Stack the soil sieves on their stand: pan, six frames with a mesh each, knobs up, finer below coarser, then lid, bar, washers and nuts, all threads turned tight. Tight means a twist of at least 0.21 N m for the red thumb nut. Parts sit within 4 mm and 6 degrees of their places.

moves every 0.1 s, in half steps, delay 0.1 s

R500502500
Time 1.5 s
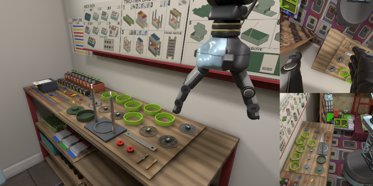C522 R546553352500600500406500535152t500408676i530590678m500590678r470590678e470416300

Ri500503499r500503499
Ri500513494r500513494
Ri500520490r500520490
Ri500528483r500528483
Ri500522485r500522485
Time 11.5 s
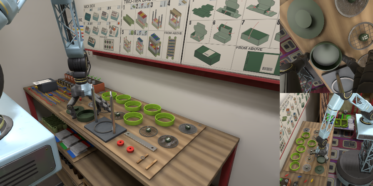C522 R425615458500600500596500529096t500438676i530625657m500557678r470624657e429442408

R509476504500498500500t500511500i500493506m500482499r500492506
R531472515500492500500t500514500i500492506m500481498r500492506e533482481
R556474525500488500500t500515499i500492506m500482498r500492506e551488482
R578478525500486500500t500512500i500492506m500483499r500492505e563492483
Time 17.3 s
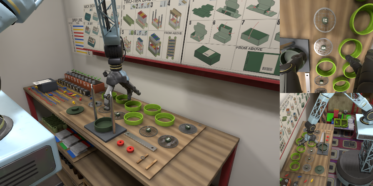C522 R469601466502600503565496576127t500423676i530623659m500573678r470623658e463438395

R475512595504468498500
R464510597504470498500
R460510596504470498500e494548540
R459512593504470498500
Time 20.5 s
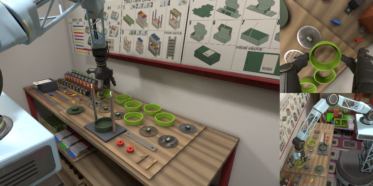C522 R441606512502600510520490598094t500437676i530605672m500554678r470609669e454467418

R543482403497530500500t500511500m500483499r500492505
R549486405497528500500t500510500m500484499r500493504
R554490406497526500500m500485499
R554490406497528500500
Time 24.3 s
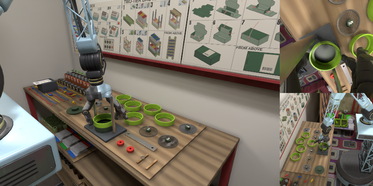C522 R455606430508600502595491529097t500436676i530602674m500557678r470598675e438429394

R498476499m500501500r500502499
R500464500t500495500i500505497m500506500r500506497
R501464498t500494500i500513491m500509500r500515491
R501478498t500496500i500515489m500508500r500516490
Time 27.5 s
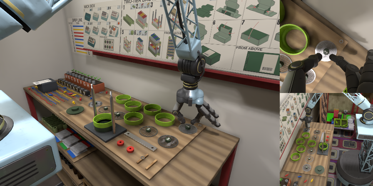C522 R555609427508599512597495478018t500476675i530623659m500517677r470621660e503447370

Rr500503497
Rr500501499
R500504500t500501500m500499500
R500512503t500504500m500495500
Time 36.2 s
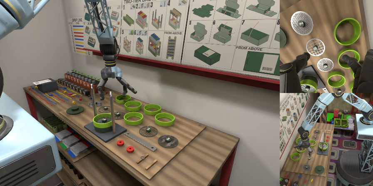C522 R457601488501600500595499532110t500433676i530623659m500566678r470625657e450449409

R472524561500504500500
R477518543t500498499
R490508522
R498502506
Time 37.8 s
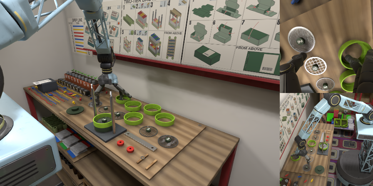C522 R449614499500600500592500539125t500424676i530623659m500573678r470625657e447463418

R468500465
R475502473
R488498486
R498492499
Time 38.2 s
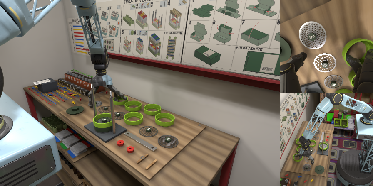C522 R442614492500600500592500539125t500424676i530623659m500573678r470625657e443458416

R505476503
R511458508500504500500
R537456521501514496500e505480486
R566468539503524492500e502496497
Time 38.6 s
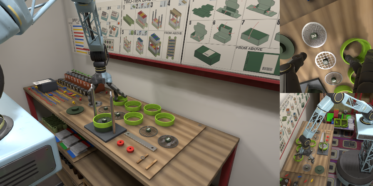C522 R443609492500600500592500538125t500424676i530623659m500573678r470625657e443454414

R580490546502530490500e502518511
R578506545502532490500e501532520
R562516536501526491500
R547518528502518494500
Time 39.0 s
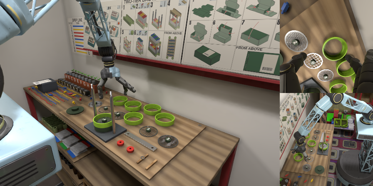C522 R459605501507600501598493518125t500424676i530623659m500573678r470625657e444458416

R524512514501510496500
hold
hold
hold
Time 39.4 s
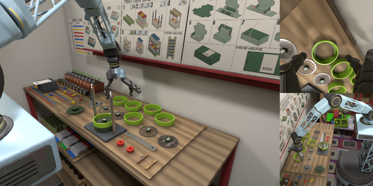C522 R465607505510600500599490509125t500424676i530623659m500573678r470625657e444463419

R503516500t500503500m500499499
R503528500t500507500m500496499
R503534500t500510500m500493500
R503530500t500511500m500491500
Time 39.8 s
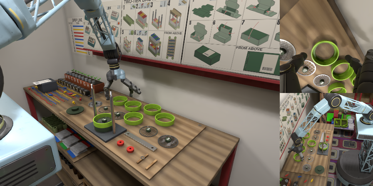C522 R465610505510599500599490509121t500427676i530623659m500571678r470625657e444464420

R503522500m500489500
R501514498t500506500m500488500
Rt500505500m500495500
Rt500506500m500495500
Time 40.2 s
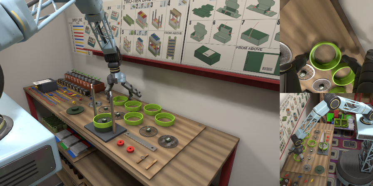C522 R466615505510599500599490509099t500436676i530623659m500559678r470625657e444467421

Rt500497500m500496500
R502500501t500501501i500499501m500488500r500497503
R500488500t500506501i500495504m500481499r500493506
R497474498t500510501i500491507m500482499r500491508
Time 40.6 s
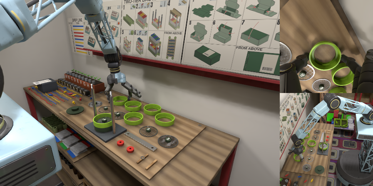C522 R466614505510599501599490509095t500436676i530622659m500554678r470623658e444467421

R492454487501496498500t500516500i500491507m500481498r500492506
R489440470500490500500t500514500i500492506m500484499r500492506
R496442443500486500500t500512500i500492505m500485499r500493505
R509452421500486500500t500510500i500492505m500487499r500497502
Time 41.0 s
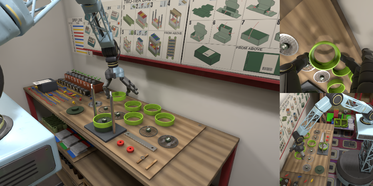C522 R464604500510599502598489514093t500437676i530612667m500553678r470610669e443459417

R521466407499486502500i500493505m500487499
R528476405497488500500t500509500i500492505m500488499
R532486402497490500500i500495503
R525488401499490502500t500508500i500501499m500488499e527446443
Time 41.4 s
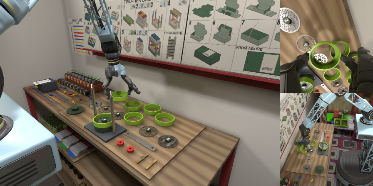C522 R469597480511599503597489523093t500437676i530603674m500554678r470605672e446443405

R521490397499490502500i500501499e523448443
R512492399498492499500i500499500e511450446
R495494399e500454451
R481496401497498500500i500497502e488456455
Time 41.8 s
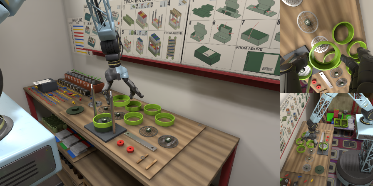C522 R472594458511599504595489530093t500437676i530602674m500553678r470605672e450432394

R467498408i500496502m500489499
R454500419
R444500429499504502500i500499500
R443500438499506502500i500499500
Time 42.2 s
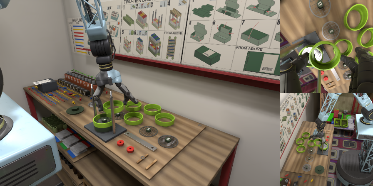C522 R464593439510599504595489530093t500437676i530597676m500554678r470605672e445424386

R452502454
R465502470498502499500i500497501m500487499
R483502486t500512500i500498500m500482499
Rt500514500i500499500m500479498
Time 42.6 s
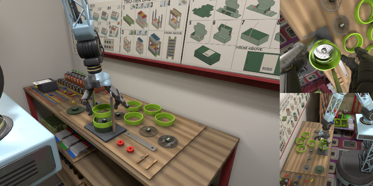C522 R455593430510599504595489528093t500437676i530596676m500554678r470605672e437420383

hold
R500502500t500514500m500478498
R498504499
R501512498
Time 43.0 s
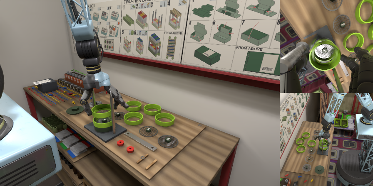C522 R455593430510599503595489528093t500438676i530595676m500554678r470605672e436420383

R501522498
R500528500
R500526500
R501522498
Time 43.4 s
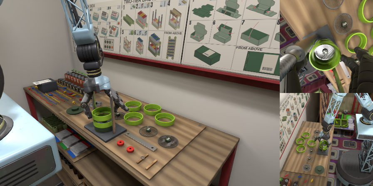C522 R455598430510599503596489528093t500438676i530595676m500554678r470605672e436422386

R500516500
R498510499
R498508499
hold
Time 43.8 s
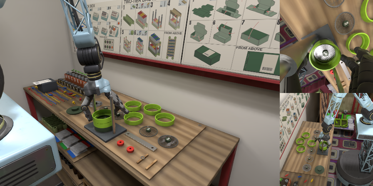C522 R455600430510599503596489528093t500438676i530595676m500554678r470605672e436424389

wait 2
Rt500510500m500484499r500502499
R500504500t500503500m500494500r500501500
Rt500499500m500501500
R500502500
R500490500t500499500
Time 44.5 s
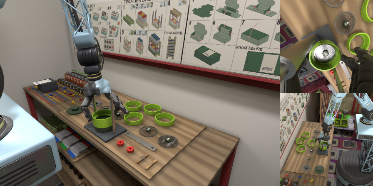C522 R455601430510599503596489528096t500436676i530595676m500555678r470605672e436425389

R498476499t500499500m500501500
R500464497t500497500i500502499m500503500r500502499
R501462498t500492501i500511495m500508500r500508495
R502478501t500491500i500520489m500510500r500512491
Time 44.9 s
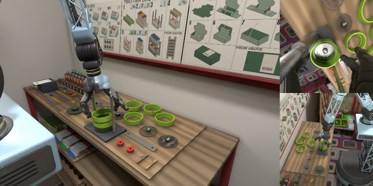C522 R454595430510599503595489528100t500434676i530596675m500557678r470606672e436421385

Rt500494500i500520488r500509493
R500502500i500516489r500513489
Rt500500499i500511491r500513489
Rt500501500i500507494r500512490
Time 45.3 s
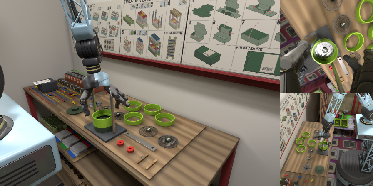C522 R455593430510599503595489528116t500427676i530619662m500566678r470614666e436419382

Rt500502500r500508494
R494498508t500505500i500503498m500496500r500507494
R485488519t500508500m500492500
R472480534499498502500t500511500m500489500
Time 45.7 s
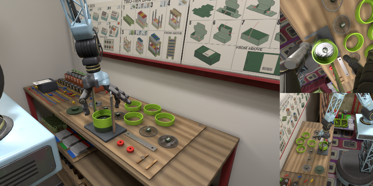C522 R454592431510599503596489528111t500430676i530625657m500565678r470623659e435419382

R458474549499496504500t500511500m500489500
R451478566499494504500m500489500e499500502
R452488579499494504500t500506500m500489500e499512519
R458506588t500506500m500488500e498526535
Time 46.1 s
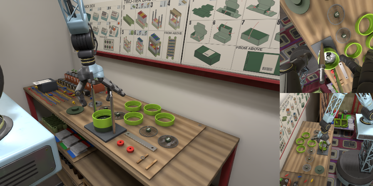C522 R445587443508600503595492531087t500441676i530623659m500551678r470624657e434419382

R464522590499496504500t500508500m500488500
R469530590499494504500t500509500m500488500
R473536591t500510500m500488500
R473540591500496503500t500511500m500488500
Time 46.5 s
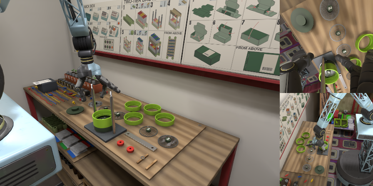C522 R437591462505600501594494534065t500449676i530623659m500537678r470625657e434427393

R476542590499496504500t500511500m500488500
R479542590499496504500t500512500m500490500
R480544588502496504500t500512500m500495500
R481544587502496504500t500512500m500497500
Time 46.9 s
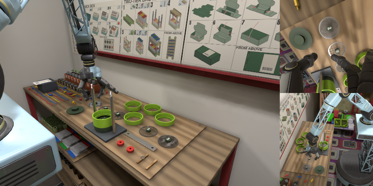C522 R431600482503600500593498537039t500461676i530623659m500524678r470625657e434441406

R483542583500496503500t500512500m500498500
R484536572t500501499m500497499
R485528556502498501500t500506498i500499501m500487496r500498502
R492518533t500502500i500502498m500500501r500500499
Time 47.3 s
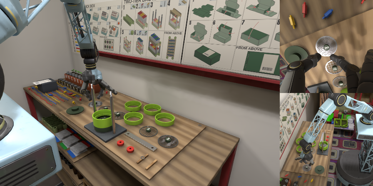C522 R427608499501600499592499539027t500471676i530623659m500521677r470624657e433456417

R498510513t500503500i500502498m500503501
R500502503502500501500t500503501
Rt500501500i500502498m500498499r500503497
Rt500506498i500499501m500488496r500501499
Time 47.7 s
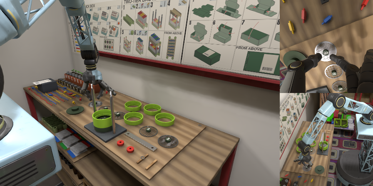C522 R427609502500600500592500539023t500474675i530622659m500521678r470620661e433461419

Rt500501500i500502498m500501500r500505496
R500504500t500502500m500499500
R501512498t500498501i500503497m500504502
R501522498t500502501m500498502
